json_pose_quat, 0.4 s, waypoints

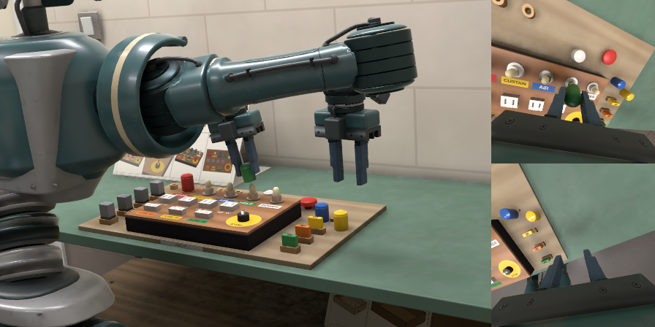R 384 -350 162, -1 -1 -100, -17 -99 1, 40. L 496 -50 120, 2 -19 -98, 9 -98 20, 28. Base. Camera -730 -902 530, 79 55 -26, 55 -83 -9
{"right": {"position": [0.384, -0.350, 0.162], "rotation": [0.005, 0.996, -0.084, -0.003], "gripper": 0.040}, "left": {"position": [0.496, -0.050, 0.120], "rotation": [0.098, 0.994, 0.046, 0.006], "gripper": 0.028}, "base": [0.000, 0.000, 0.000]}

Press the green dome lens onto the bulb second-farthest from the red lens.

{"right": {"rotation": [0.003, 0.997, -0.078, -0.002]}, "left": {"position": [0.496, -0.052, 0.116], "rotation": [0.098, 0.994, 0.048, 0.004], "gripper": 0.020}}
